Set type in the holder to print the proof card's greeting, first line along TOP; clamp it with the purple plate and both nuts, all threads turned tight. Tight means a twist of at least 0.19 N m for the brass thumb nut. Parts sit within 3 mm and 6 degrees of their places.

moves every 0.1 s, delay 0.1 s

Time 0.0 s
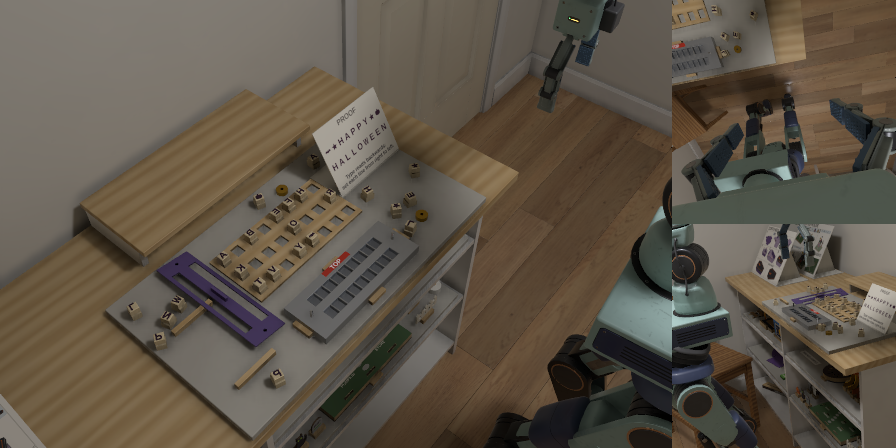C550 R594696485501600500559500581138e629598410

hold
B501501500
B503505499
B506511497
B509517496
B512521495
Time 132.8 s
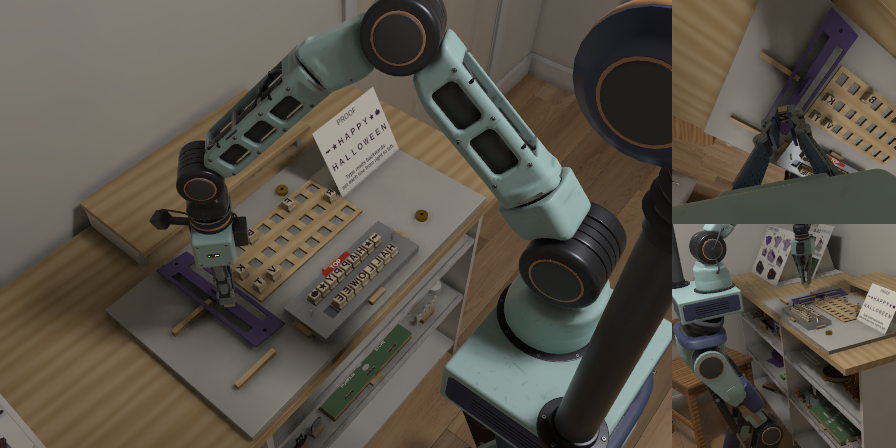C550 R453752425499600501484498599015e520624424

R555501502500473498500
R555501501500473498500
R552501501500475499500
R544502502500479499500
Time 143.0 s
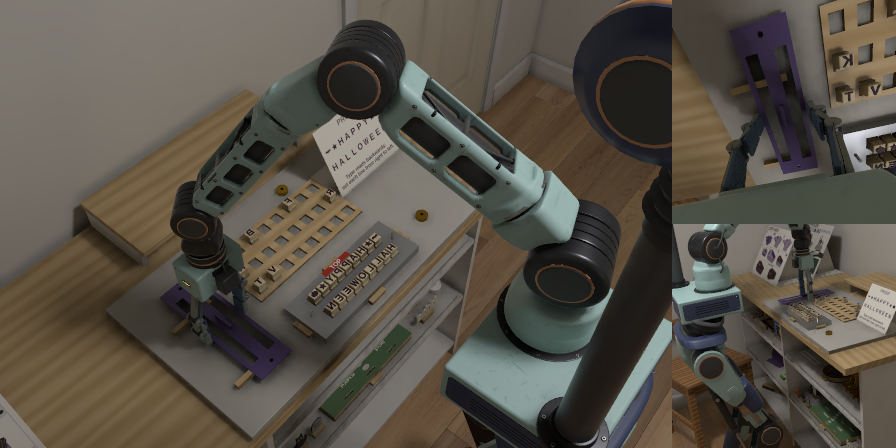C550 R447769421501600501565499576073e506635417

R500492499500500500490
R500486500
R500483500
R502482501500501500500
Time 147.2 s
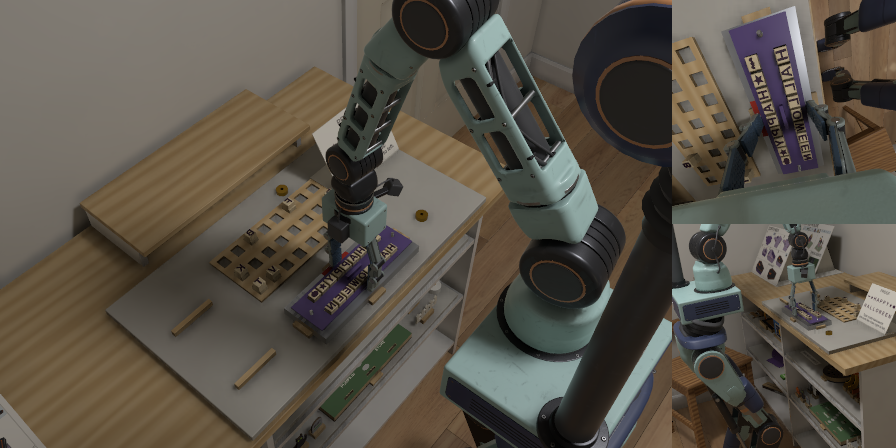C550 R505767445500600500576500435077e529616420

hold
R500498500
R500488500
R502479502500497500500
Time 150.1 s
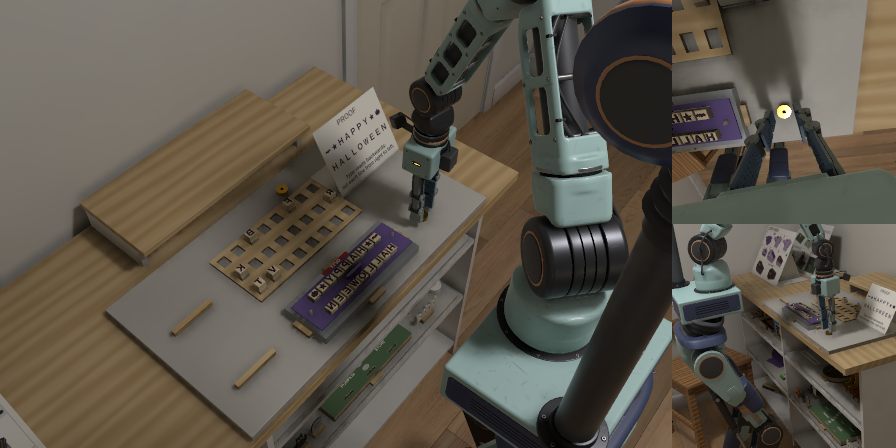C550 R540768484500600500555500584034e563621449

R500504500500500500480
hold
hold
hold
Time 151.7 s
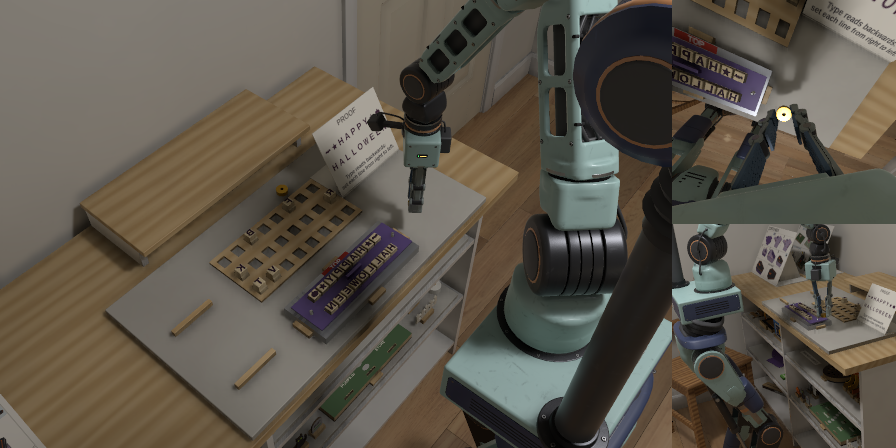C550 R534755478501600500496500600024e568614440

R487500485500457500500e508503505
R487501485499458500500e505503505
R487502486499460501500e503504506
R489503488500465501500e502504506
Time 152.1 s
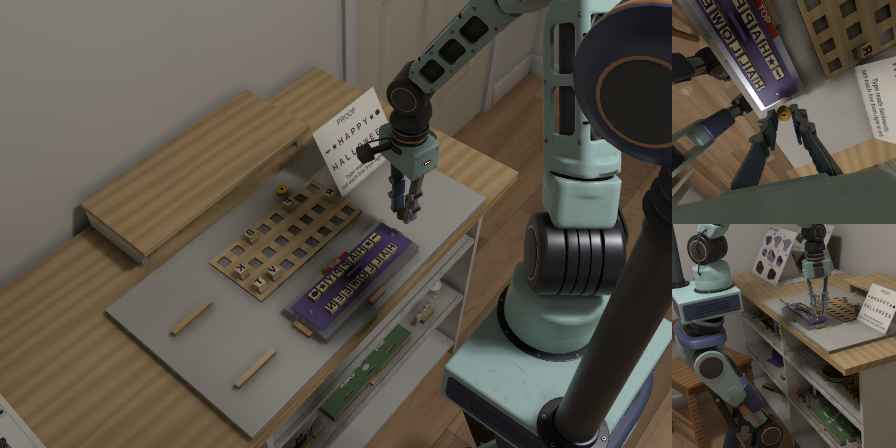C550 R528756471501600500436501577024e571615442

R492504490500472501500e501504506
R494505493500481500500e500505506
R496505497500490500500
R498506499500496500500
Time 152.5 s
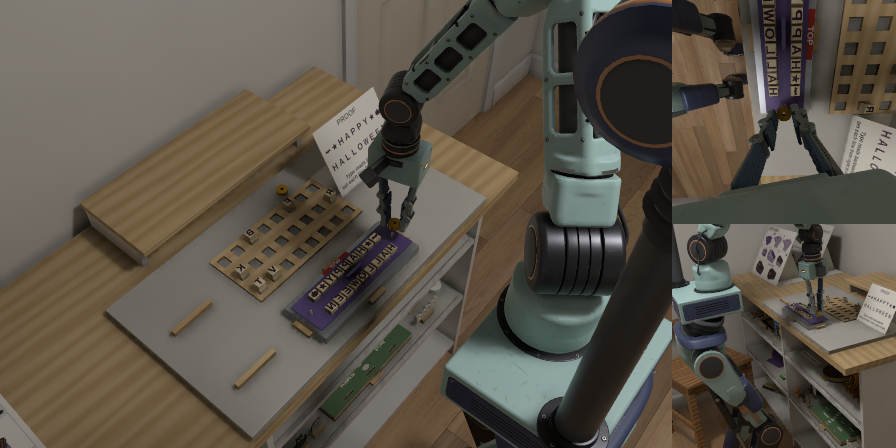C550 R524757467500600500410500543024e571616444

R500506499500499500500
hold
hold
hold
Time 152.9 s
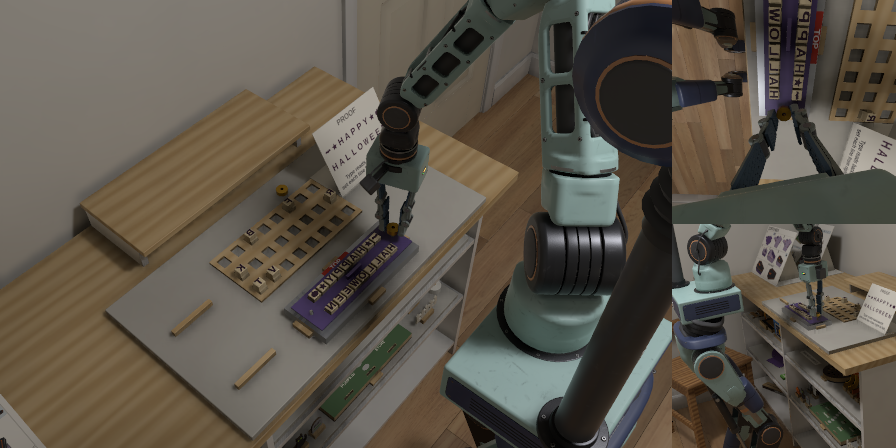C550 R524760466501600500408501539024e570618446

hold
hold
R500503501
R500507502
R499508502
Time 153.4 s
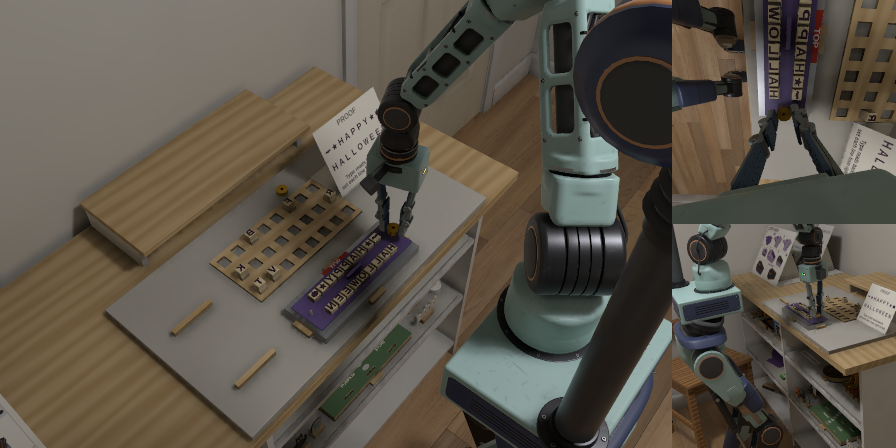C550 R524760467501600500408501539024e570618446

R499506500
R500505500
R501505500501502500500
R500503500501513500500
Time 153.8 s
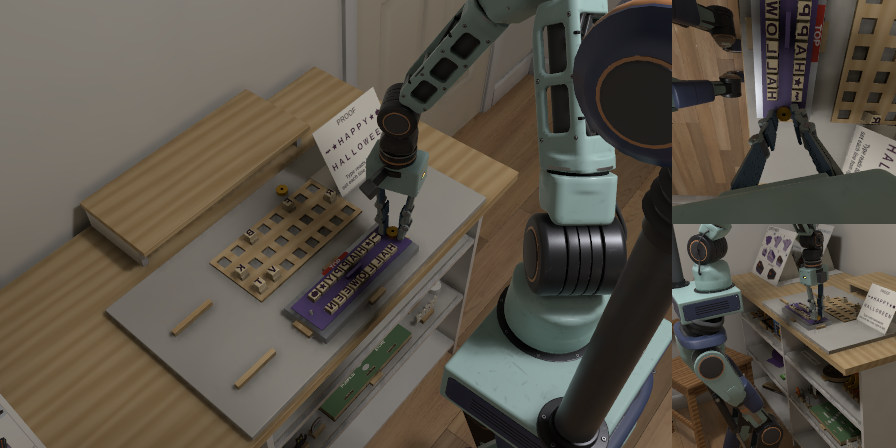C550 R524763467501600500408501540024e568620448

R500502500500527500500
R500502500500539500500
R500502500500544500500
R500502501500529500500
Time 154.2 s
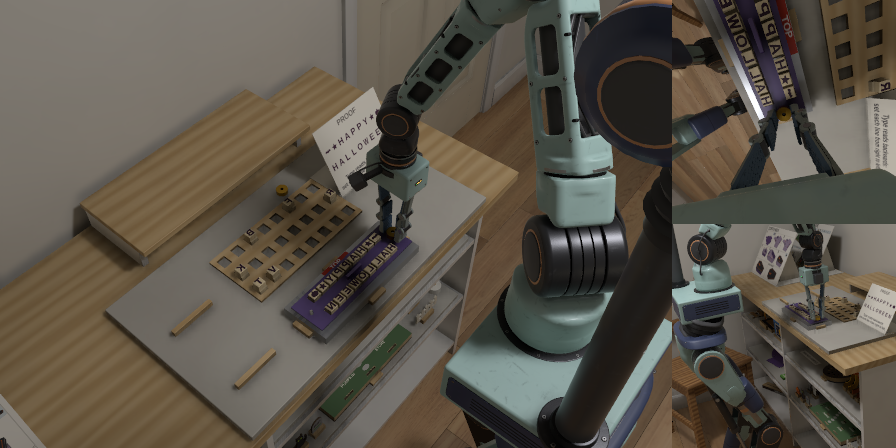C550 R524763467501600500434500575024e564618446

R500502501500511500500
hold
hold
R500502501500501500510
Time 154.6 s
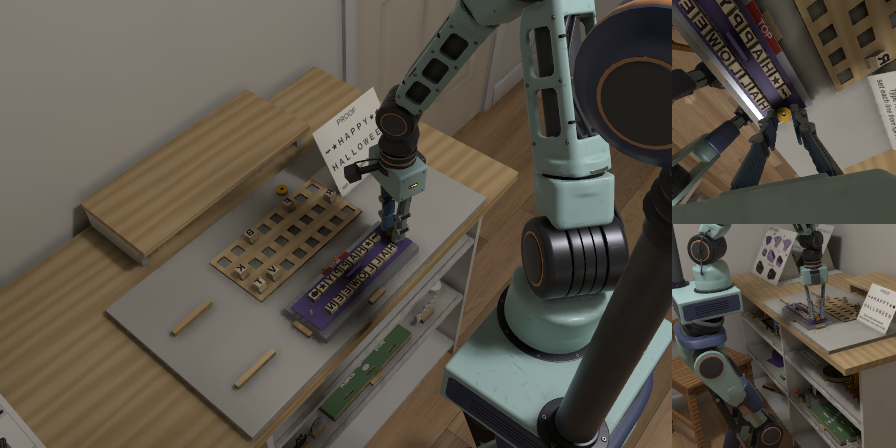C550 R524763467501600500448500585024e562618444

R500502501500501500506
hold
hold
R500496499
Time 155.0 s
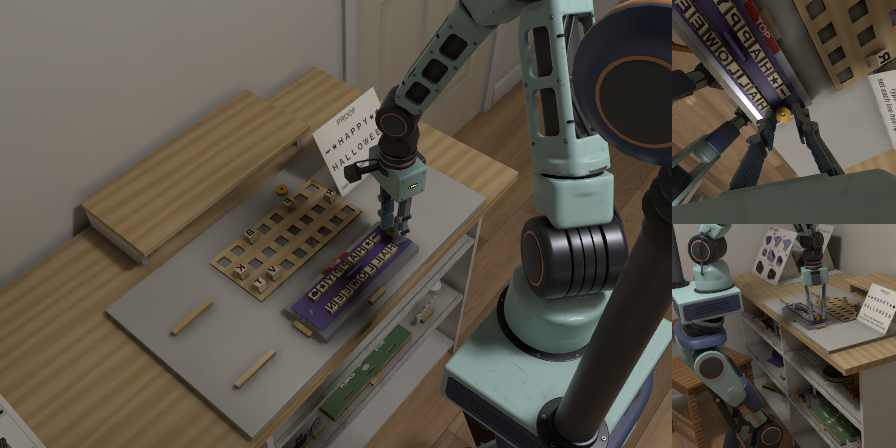C550 R524764467501600500449500586030e562618445

R500489499
R500489499500489500482
R500494500500470500500
R499499500500457500500
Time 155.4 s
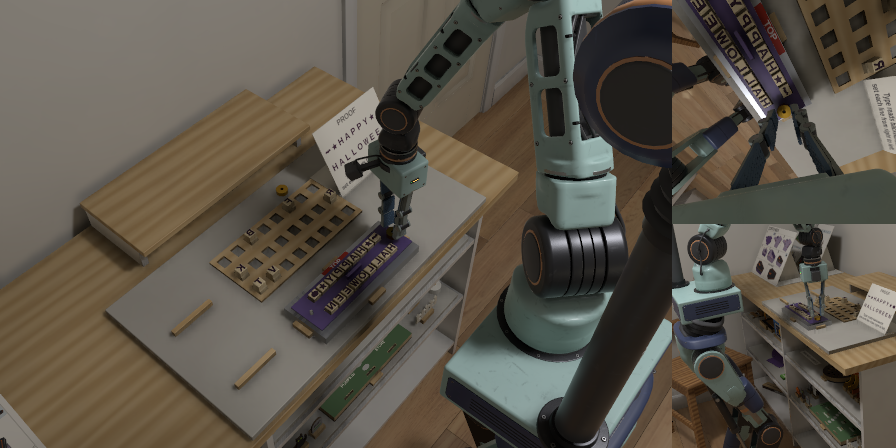C550 R524760467501600500438500579019e564616443

R500500500500453500500
R500500500500453500500
R500500500500453500500
R500500500500453500500
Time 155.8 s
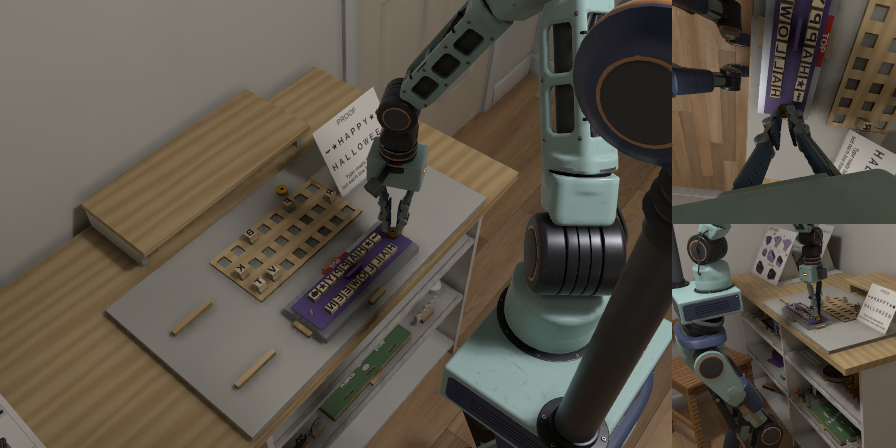C550 R524760467501600500402501519012e570618447

R501501500500454500500e518511512
R500503500500464500500
R500508500500483500500
R499509500500508500500
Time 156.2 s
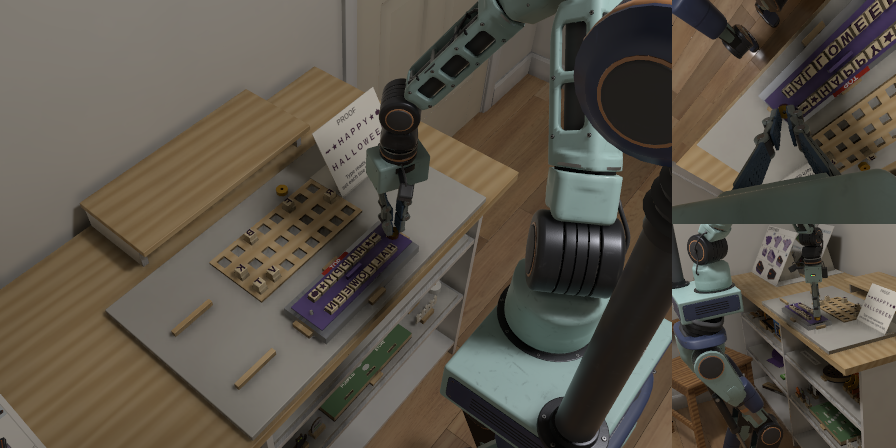C550 R524761467501600500407501462012e577622451

R500505500500536500500
R500505500500553500500
R500505500500558500500
R500505500500559500500
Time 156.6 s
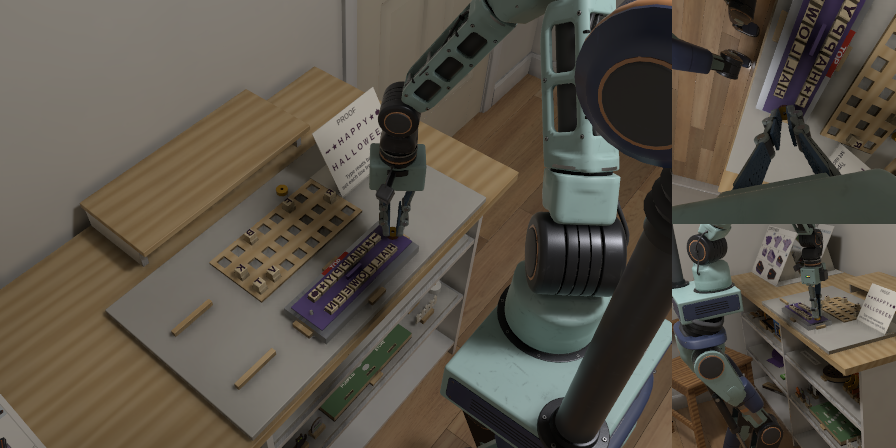C550 R524762467501600500401500516012e572621450

R500505500500559500500
R500505501500559500500
R500505501500559500500
R500505501500559500500
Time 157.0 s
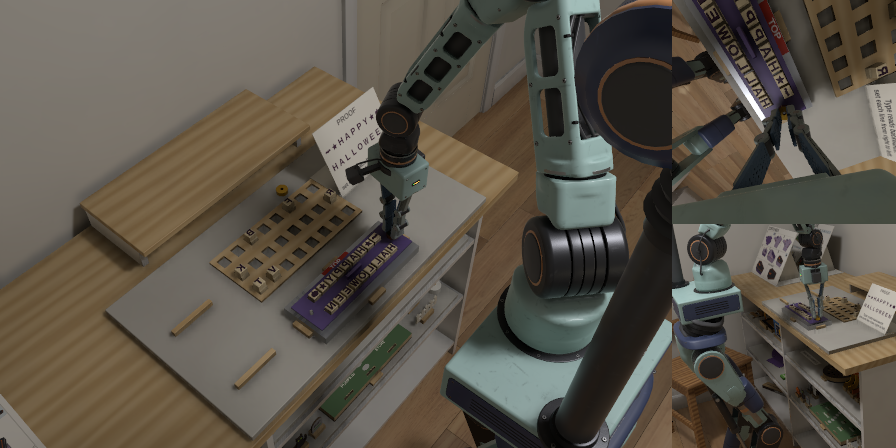C550 R524762467500600500448500585012e564617444

R500505501500559500500
R500505501500560500500e483499493
R500505501500560500500
R500505501500559500500
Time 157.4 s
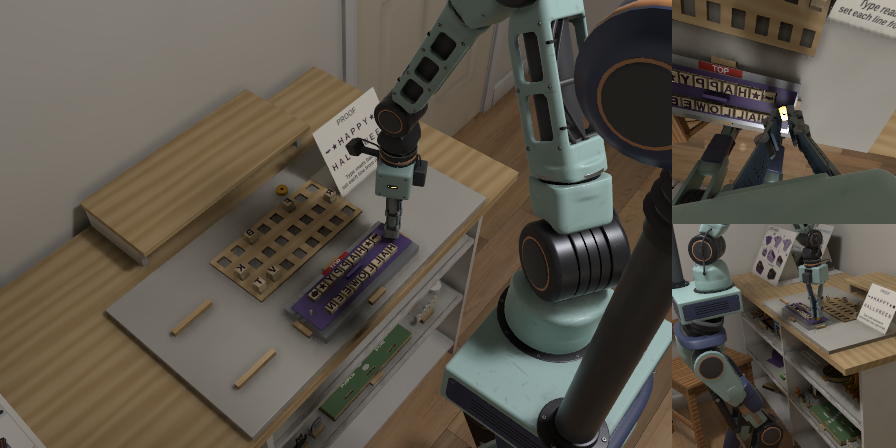C550 R524762466500600500532500595012e556615440

R500505501500559500500
R500505501500559500500
R500505501500560500500
R500505501500559500500
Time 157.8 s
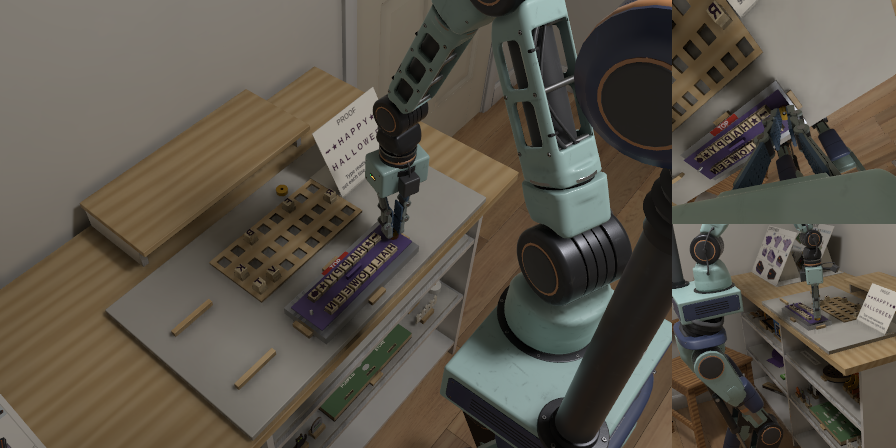C550 R524762466501600500593499536012e550614435

R501505501500558500500
R501505501500559500500
R501505501500560500500
R500505501501560500500
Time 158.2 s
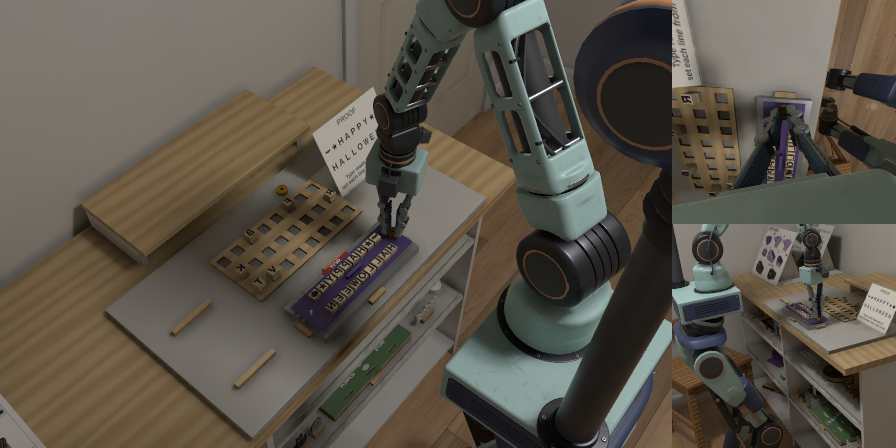C550 R524762467501600500588499452012e543614431

R500505501501559500500
R501505501501558500500
R501505501501559500500e485504494
R500505501501559500500e484505494
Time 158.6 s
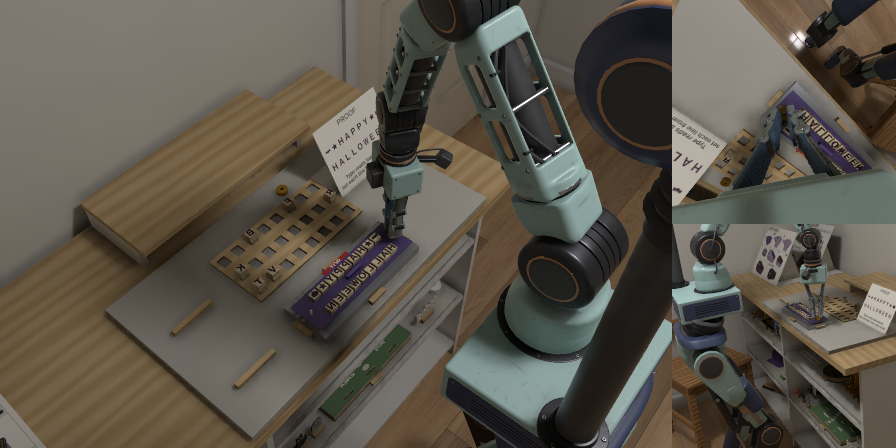C550 R524762466501600500520499402012e535615426

R500505501501559500500
R500505501501560500500
R500505501501559500500
R500505501501546500500
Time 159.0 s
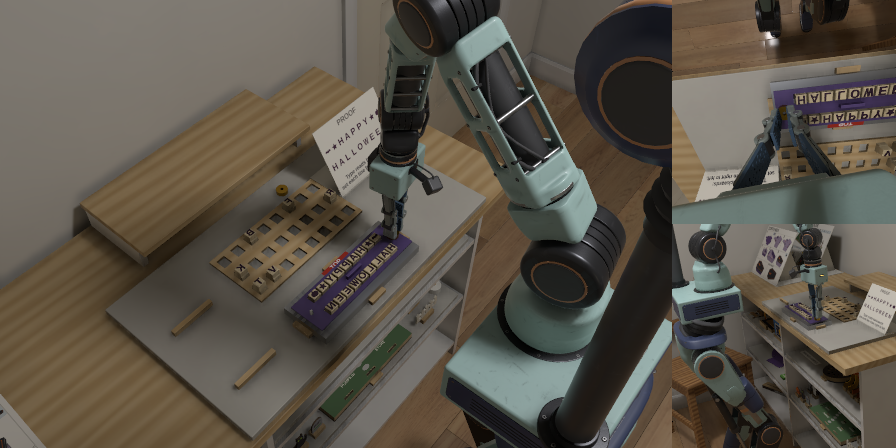C550 R524762466500600499438500422012e529617422

R500505501501523499500
hold
hold
R500499501500501500500
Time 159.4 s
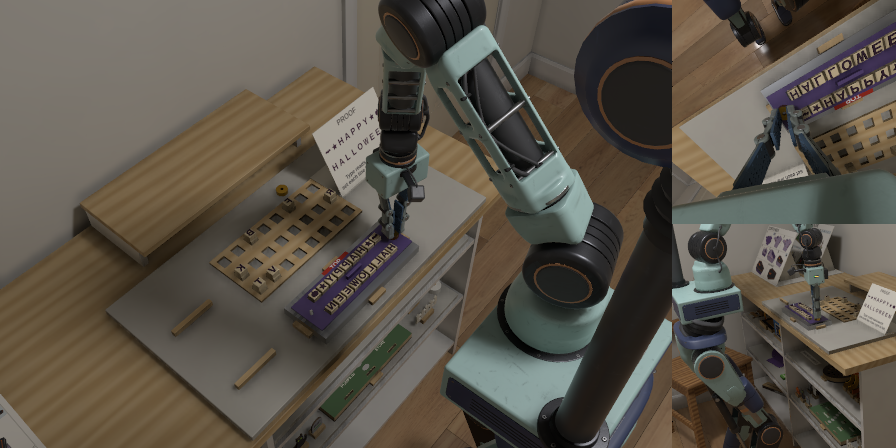C550 R524762466500600500417500444012e525618419

R500494500500497500500
R499494500500477500500
R499497500500455500500
R500500501500444500500
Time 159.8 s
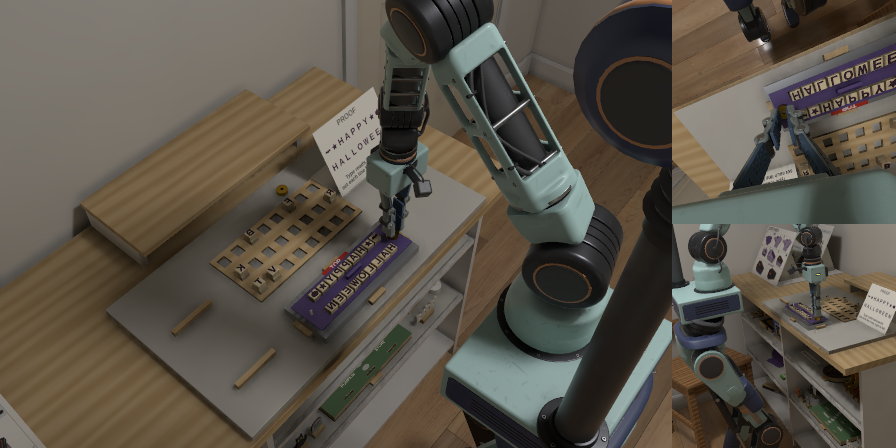C550 R524760466501600499433500425012e527617419

R500500500500443500500
R500500500500443500500
R499500500500443501500
R499500500500443501500
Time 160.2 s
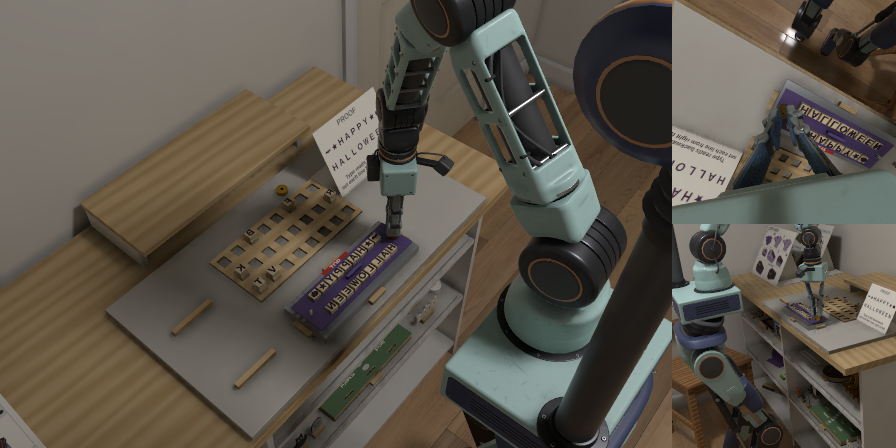C550 R524760466501600500514500401012e534615423

R500500500500443500500
R500500500500443500500
R500500500500444500500
R500500500500443500500
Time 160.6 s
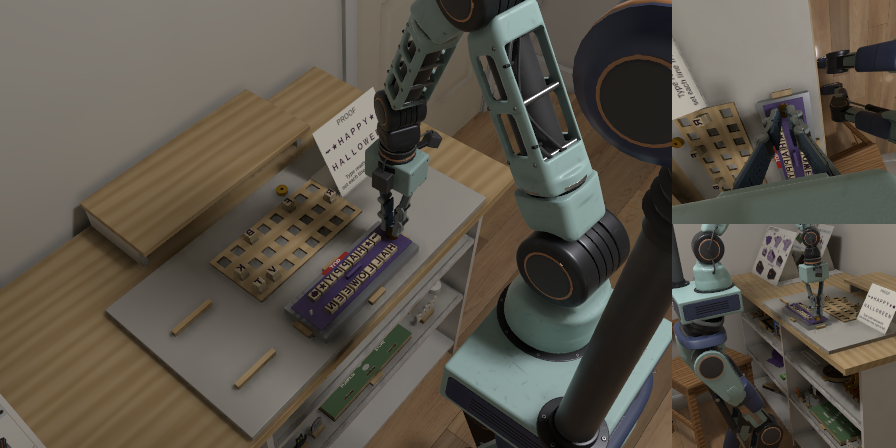C550 R524760466501600500584499446012e540613428

R500500500500442500500
R500500500500443501500e519500512
R500500500500443500500
R500500500500444500500
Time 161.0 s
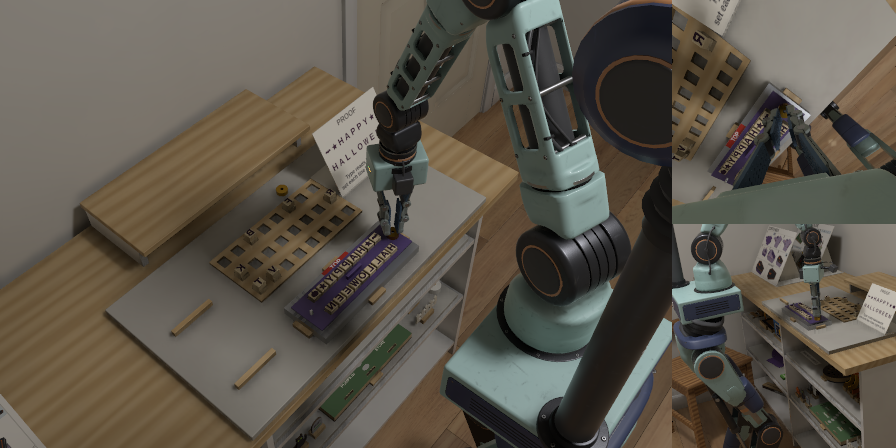C550 R524760466500600500595500531012e547613432

R500501499500443500500
R501501500500443500500
R500500500500443500500
R499500500500443500500
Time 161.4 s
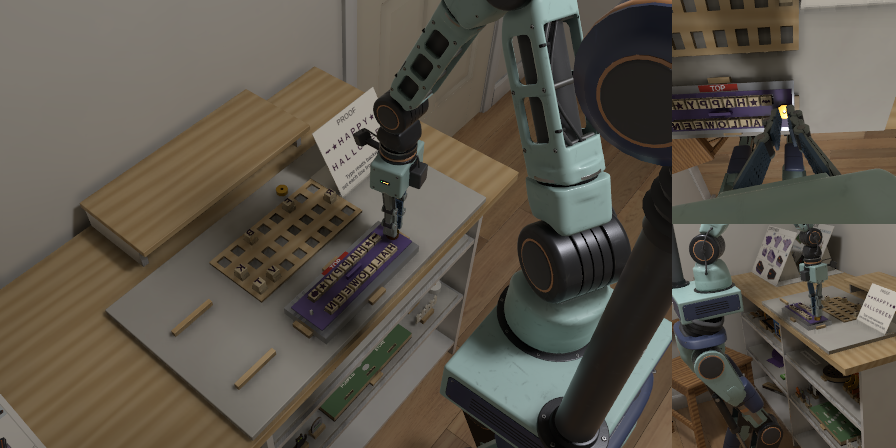C550 R524760466500600500538500592012e554614436

R500500500500443500500
R500500499500444500500
R500500499500443500500
R500500500500442500500
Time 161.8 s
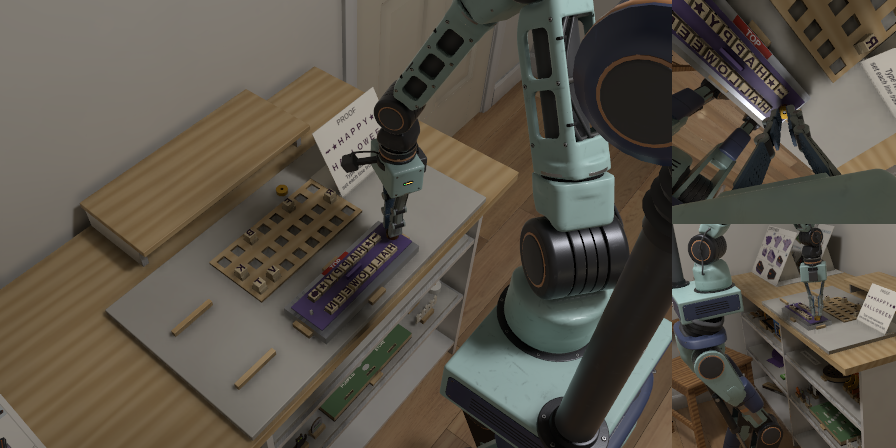C550 R524760466501600500454500589012e560615441

R501500500500444501500e522508514
R500501500500443501500
R500501500500443500500
R500500500500443500500
